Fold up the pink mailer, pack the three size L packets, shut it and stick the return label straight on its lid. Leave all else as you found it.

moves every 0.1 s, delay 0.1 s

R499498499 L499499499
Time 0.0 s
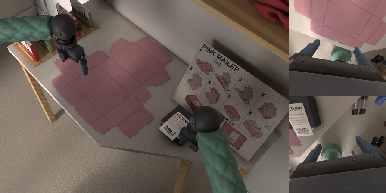C556 R543758368500600500579500439110e560719244 L427745455500600500579500439110e302708451

B500503499
B501511496
B503522491
R497498502 B504533486
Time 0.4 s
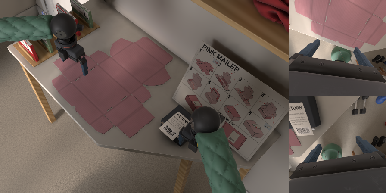C556 R541758368500600500579500438110e557719245 L427745456499600500579501438110e301708455

B505544482
B506550480
B507557477
L500498499 B508562475
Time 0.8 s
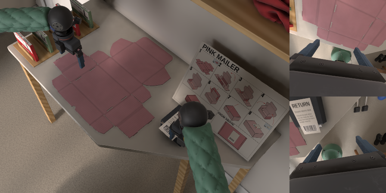C556 R531758373500600500575500433110e540719248 L422745468500600500575500433110e297708474

B508564475
B508564475
B508562475
B507557477
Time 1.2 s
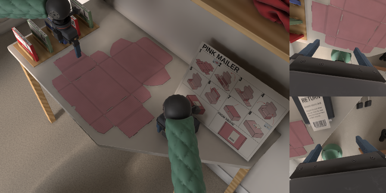C556 R519758380500600500569500428110e518719255 L418746483500600500569500428110e294708498

B506553480
B505545483
B504535486
B503524490
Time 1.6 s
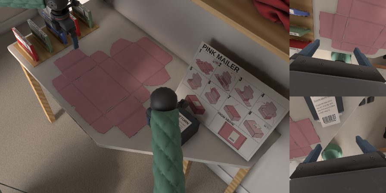C556 R511758386500600500565500424110e504719260 L415746494500600500566500424110e292708515

B502513495
hold
hold
hold
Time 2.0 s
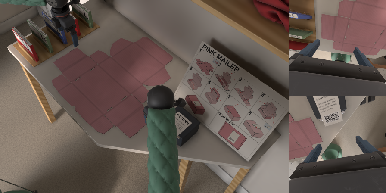C556 R510758387500600500565500424110e501719261 L415745496500600500565500424110e292708518

hold
hold
hold
hold
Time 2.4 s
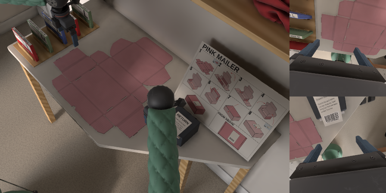C556 R510758387500600500565500424110e501719262 L415745496500600500565500424110e292708518

R497499501500500500460 L497500499500500500460
R488499513500500500460 L489508495500500500460
R478500527500499500460 L479518491500499500460
R471501537500499500460 L470527489500499500460
R467501542500499500460e507495546 L466533488500498500460
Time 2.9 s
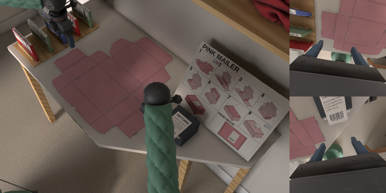C556 R504758395500600500565500424070e503718271 L409751493500600500566500424068e285712519

R466501542500499500460e505493547 L469537489500498500460
R466501542500499500460 L474540489500498500461e480517501
R467502541500500500471 L480544491e486517501
R467502541501500500500 L485544493500499499500
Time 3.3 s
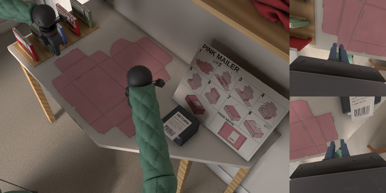C556 R490759413500600499566500425000e504715290 L397768488500600500567501426000e274719519

R466503542501499500500 L488541494
R466505542 L490533495499499500500
R468509540 L495518497
R469514538501499500500e494504549
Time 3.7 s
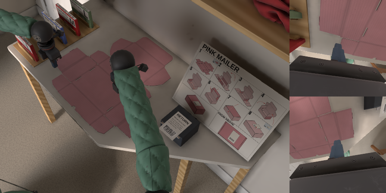C556 R475762431500600499567500426000e503715311 L392785487500600499568500427000e270726519

R470520536
R472526534501499500500
R475533531
R477537529500499500500
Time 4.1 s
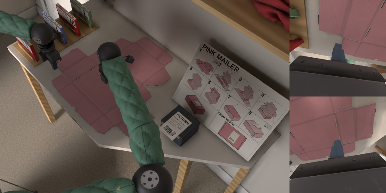C556 R464770445500600500568500426000e501717325 L392785487500600500568500427000e270726519

R481534525
R484527519
R490516511
hold
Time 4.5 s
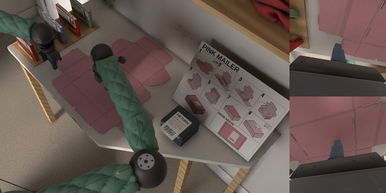C556 R455786457500600499568499427000e498725339 L392785487500600499568500427000e271726519

hold
R500498498
hold
hold
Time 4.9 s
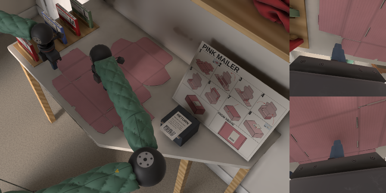C556 R454786458500600500568500427000e498725339 L392785487500600499568500427000e270726519

R500498498 L499498499
R500497498 L499497498
hold
hold
hold
